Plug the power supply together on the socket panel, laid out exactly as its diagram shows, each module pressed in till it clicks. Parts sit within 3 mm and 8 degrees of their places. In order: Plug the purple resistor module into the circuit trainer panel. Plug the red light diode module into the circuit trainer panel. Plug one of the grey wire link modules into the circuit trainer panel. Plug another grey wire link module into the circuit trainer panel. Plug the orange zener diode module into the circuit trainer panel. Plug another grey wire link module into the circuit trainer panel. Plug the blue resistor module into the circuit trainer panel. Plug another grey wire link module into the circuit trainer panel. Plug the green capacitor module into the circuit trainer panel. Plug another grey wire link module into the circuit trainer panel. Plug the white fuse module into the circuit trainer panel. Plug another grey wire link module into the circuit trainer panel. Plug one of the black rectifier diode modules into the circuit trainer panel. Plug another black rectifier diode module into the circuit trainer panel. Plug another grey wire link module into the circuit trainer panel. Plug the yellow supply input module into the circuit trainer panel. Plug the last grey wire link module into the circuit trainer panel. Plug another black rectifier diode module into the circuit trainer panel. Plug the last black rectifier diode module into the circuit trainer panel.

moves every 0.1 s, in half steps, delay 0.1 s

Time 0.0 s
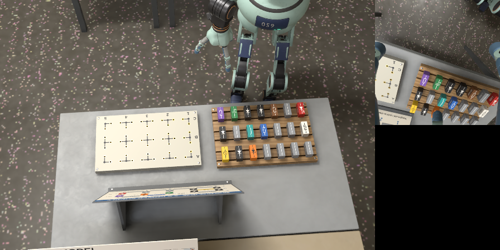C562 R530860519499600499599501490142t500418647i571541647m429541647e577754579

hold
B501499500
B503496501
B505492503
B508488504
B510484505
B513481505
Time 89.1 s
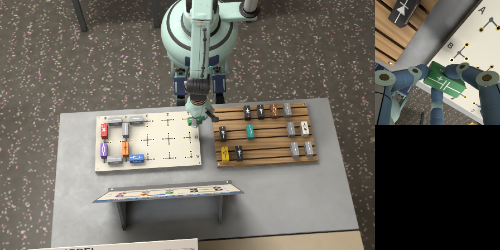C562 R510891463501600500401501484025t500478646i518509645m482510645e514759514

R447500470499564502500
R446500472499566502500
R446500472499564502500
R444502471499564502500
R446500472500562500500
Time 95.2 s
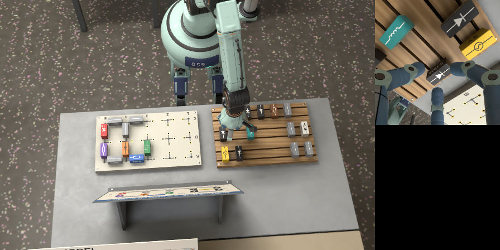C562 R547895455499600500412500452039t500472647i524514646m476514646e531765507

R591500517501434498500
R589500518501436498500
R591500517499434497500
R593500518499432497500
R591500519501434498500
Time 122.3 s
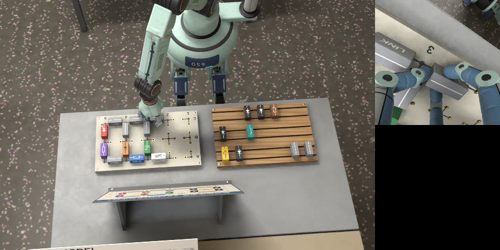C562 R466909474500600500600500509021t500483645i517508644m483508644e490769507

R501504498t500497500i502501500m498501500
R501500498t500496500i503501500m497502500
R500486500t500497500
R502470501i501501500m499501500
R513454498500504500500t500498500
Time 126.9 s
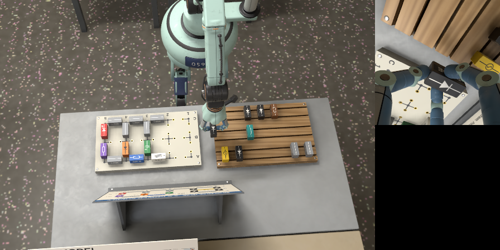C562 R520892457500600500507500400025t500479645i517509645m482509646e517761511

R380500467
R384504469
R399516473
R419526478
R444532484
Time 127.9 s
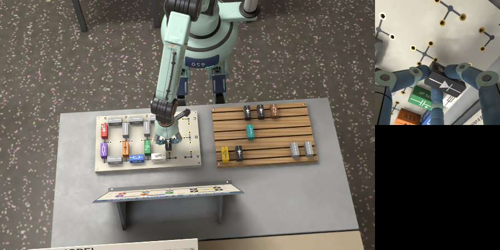C562 R482900447500600500507500400025t500480645i517510645m482510646e501771501

hold
R500500500
R500502500t500508497i488495495m513495494
R501508498t500514493i480490489m521490488
R501514496500498500500t500518491i476488485m525488484
R501516498i476487485m524487485
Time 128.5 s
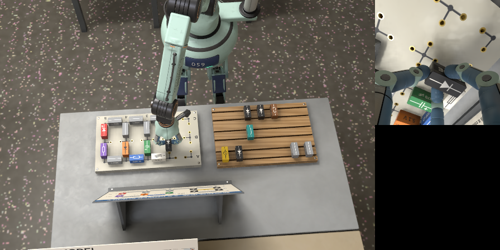C562 R483902447500600500507500400023t500481645i517510645m483510645e501772499

R500518500t500516492
R500516500i476488485
R500516500m524488485
R501520498
R501526496
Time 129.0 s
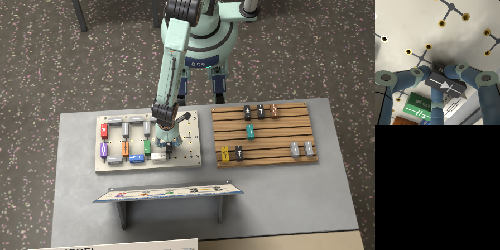C562 R483905447500600500508500400022t500481645i517509645m483509645e500774498

R500530494
R500530494
R500526494t500518491i477489486m523489487
hold
hold
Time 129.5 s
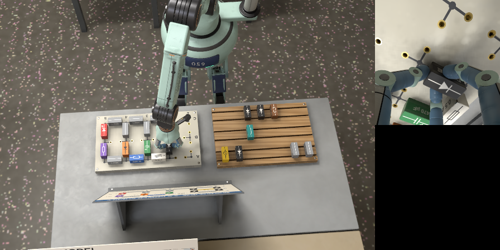C562 R483909447500600500508500400022t500480645i517507644m483507644e500777496

R500514500
R499508502t500514494i482492491m517492491
R499506502t500505498i494497497m506497497
R499504502t500499500i501500500m499500500
Rt500496500i502501500m498501500
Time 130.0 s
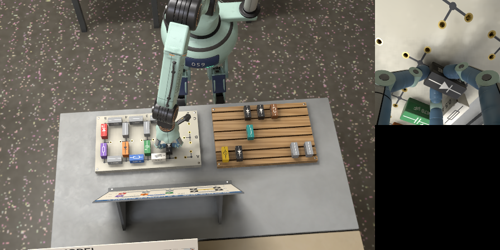C562 R483909447500600500508500400024t500479645i518508644m482508644e500776496

R500500500t500496500i502501500m498501500
R500486500t500497500
R503468499t500499500m499501500
R515452499
R537442497t500499501i502502501m498502501
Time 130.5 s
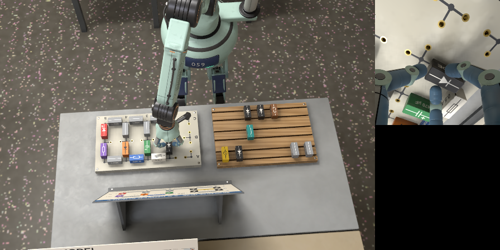C562 R483904447500600500508500400030t500476645i520509644m480509644e500774498

R570452493t500497501i504503501m497503501
R600466490i504504502m497504502
R616482487t500497501m497504501
R619496488i502503501m498503501
R619500488
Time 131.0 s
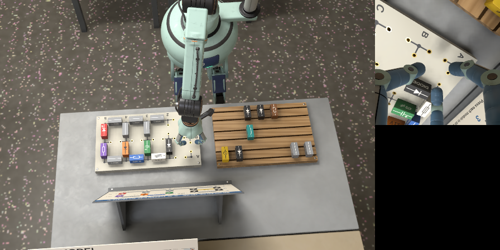C562 R507894444499600500508500400038t500472646i524513646m476513646e511768503

R618500488501502498500
R618500488
R615504489
R602510491
R583516491
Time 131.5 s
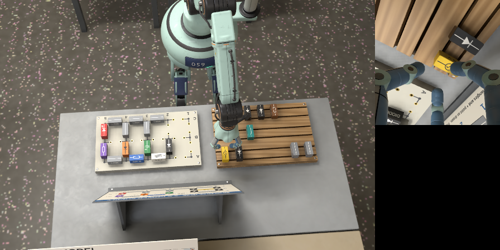C562 R541895441500600500507500400041t500472646i524514646m476514646e528771500

R561522495
R537522497
R519522500
R506518500
hold
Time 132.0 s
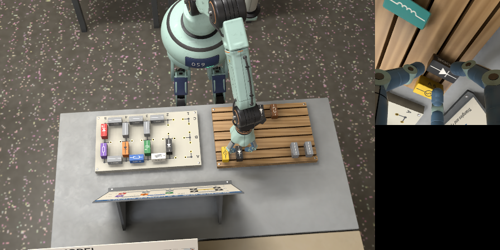C562 R551901440500600500507500400041t500472646i524514646m476514646e533776497

hold
hold
hold
R498510499
R498520499
R500526500
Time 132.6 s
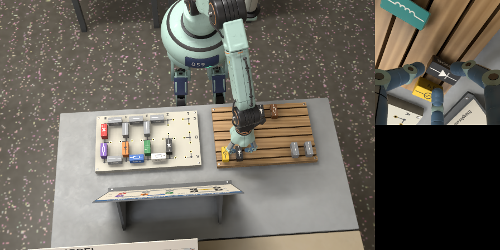C562 R551902440500600500507500400041t500472646i524514646m476514646e533776497

R500526500t500505500i496497500m504498500
R500522500t500502500i499499500m501500500
R500516500t500504499i494497498m505497498
Rt500504500i496498500m503498500
Rm507496501
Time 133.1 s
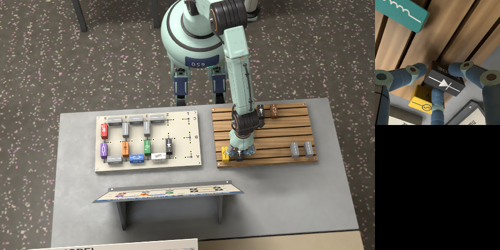C562 R551908440500600500507500400033t500475646i521512646m479512645e534780494

R500500500t500503501i498499501m502499501
R500498500t500504500i497498500m503498500
R500486500t500501499i498499499
R498470499t500504498i494497497m507496497
R491450503t500505497i492496496m509495496
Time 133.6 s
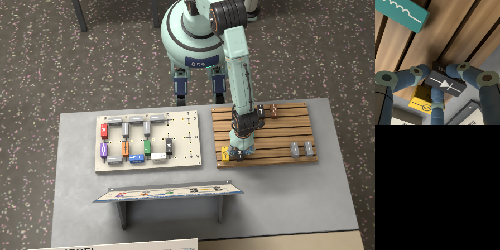C562 R551906440500600500507500400027t500479646i519511646m481511647e534778495

R476438509i493496497
R447440521
R420450533
R401470539i492496497
R394490541t500506498i491496497m510495496
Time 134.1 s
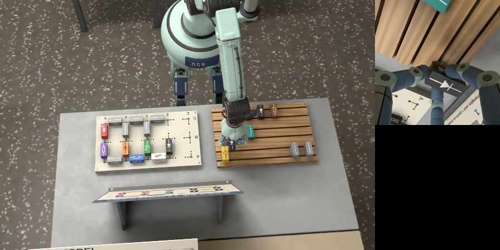C562 R540893444501600500507499400025t500480646i518510646m482510646e527768504

R391500542t500507498i490495496m511495495
R391500544m511494495
R393500543t500506498m510495496
R391500542t500507497i489495495m511494495
R391502542
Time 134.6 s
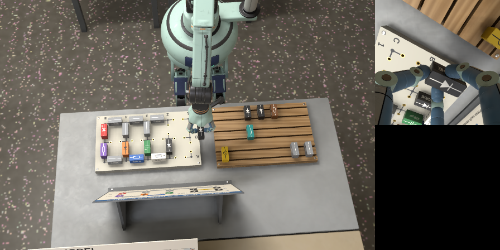C562 R507891457501600500507500400025t500480646i518510646m483510646e512760512

R396506542
R413516535
R433526526
R455530517
R472530510t500505498i491496496m510496496
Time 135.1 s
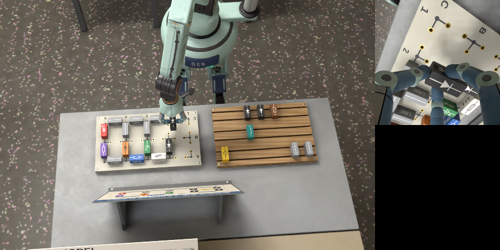C562 R484895467501600500507500400024t500480646i518510646m483510646e502761512

R488526505t500504499i492497497m509496497
R496518501i493497497m508497497
R500510500
R500502500t500504498
hold
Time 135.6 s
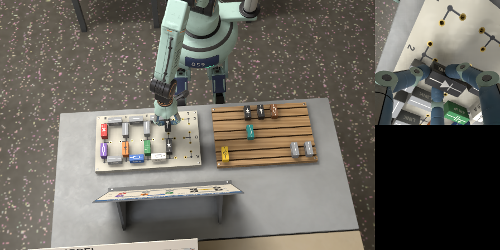C562 R481901468500600500507500400025t500480646i518510646m482510647e500764509

hold
R500508500t500506498i490496496m510495495
R498516499500502500500t500510495i484493492m516492491
R498518499t500513494i481491490m519490489
R500516500
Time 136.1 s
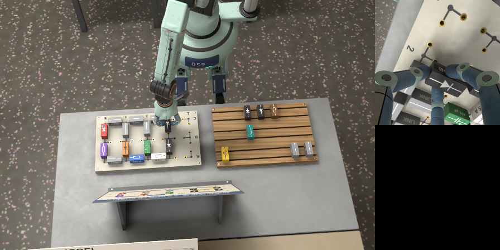C562 R481903468500600500506500400024t500481645i518510646m483510646e499765508

R500514500
R500516500
R501520498
R501524496t500513494i480491490m520491489
R501528496t500515493i478490488m523490487
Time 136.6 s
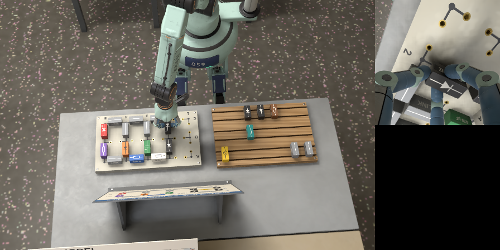C562 R481906468500600500506500400023t500481645i517510645m483509646e499767505

R500530494t500517491i476489486m525489485
R500524494t500519490i476487485m525487485
Ri476488486m524488486
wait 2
R501512498
R499508502t500514494i481491491m519491491
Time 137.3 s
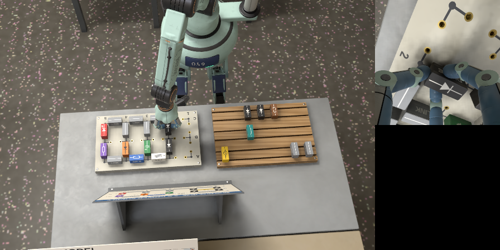C562 R481909468500600500506500400021t500481645i517507644m484507644e498769503

R499506502t500505498i493497497m507497497
R499504502t500499500i501500500m499500500
R500504500t500496500i502501500m498501500
R500500500t500496500i503501500m497501500
R500486500t500497500
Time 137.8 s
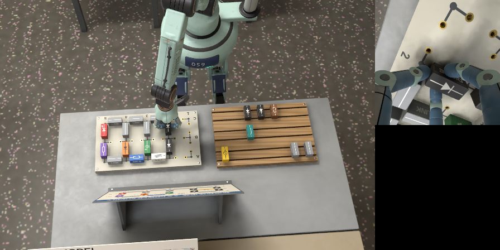C562 R481909468500600500506500400026t500479645i520508645m481508645e498769504

R503468499
R518450497t500498500i501502500m498502500
R538440493t500497501i502503501m497504501
R571450488i502504501
R601466480t500497501m498503501
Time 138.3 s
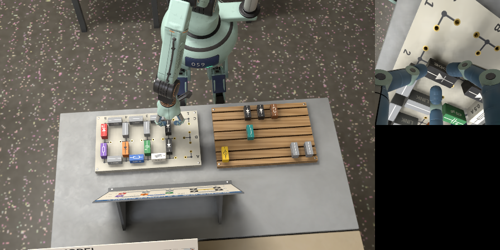C562 R487898467500600500506500400034t500475645i522511645m478511645e505761512

R617484477t500498501i502502501m498502501
R621496476
R623500477
R621500476
R621500476
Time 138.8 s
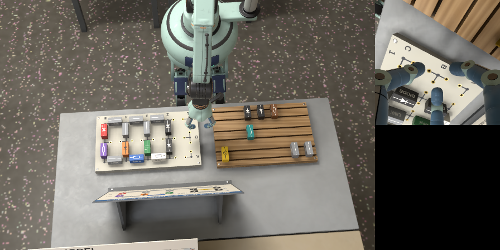C562 R516894461499600500506500400039t500472646i524513646m476513646e517761511

R624502475
R621502476
R621502476
R623502477498498499500
R621502476
